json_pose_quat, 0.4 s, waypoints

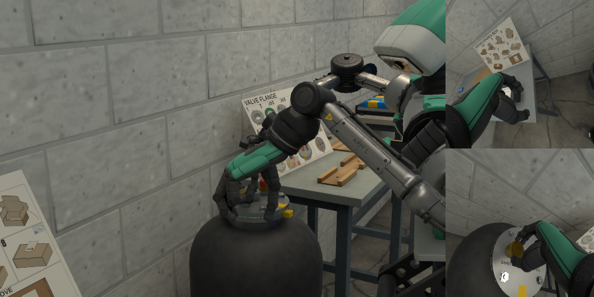R 521 -137 74, 1 1 -100, 89 -46 0, 34, tips 15 22 124, 24 71 125, 6 71 125, -10 40 59, -21 40 54. L 339 399 232, 0 -1 -100, -99 -17 0, 44, tips 15 -17 125, 24 -76 125, 6 -77 125, -10 -40 66, -22 -39 60. Base. Camera 90 1193 567, 34 -91 -26, -94 -34 -3
{"right": {"position": [0.521, -0.137, 0.074], "rotation": [0.001, -0.854, -0.520, -0.005], "gripper": 0.034, "thumb": [0.015, 0.022, 0.124], "index": [0.024, 0.071, 0.125], "middle": [0.006, 0.071, 0.125], "ring": [-0.010, 0.040, 0.059], "little": [-0.021, 0.040, 0.054]}, "left": {"position": [0.339, 0.399, 0.232], "rotation": [0.004, 0.765, -0.644, 0.001], "gripper": 0.044, "thumb": [0.015, -0.017, 0.125], "index": [0.024, -0.076, 0.125], "middle": [0.006, -0.077, 0.125], "ring": [-0.010, -0.040, 0.066], "little": [-0.022, -0.039, 0.060]}, "base": [0.000, 0.000, 0.000]}

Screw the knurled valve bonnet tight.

{"right": {"position": [0.522, -0.139, 0.074], "rotation": [-0.006, -0.994, -0.108, 0.000], "gripper": 0.020, "thumb": [0.016, 0.036, 0.121], "index": [0.023, 0.064, 0.123], "middle": [0.006, 0.065, 0.123], "ring": [-0.010, 0.041, 0.058], "little": [-0.021, 0.041, 0.051]}, "left": {"position": [0.339, 0.399, 0.231], "rotation": [0.005, 0.764, -0.645, 0.002], "ring": [-0.010, -0.040, 0.067], "little": [-0.021, -0.040, 0.059]}}
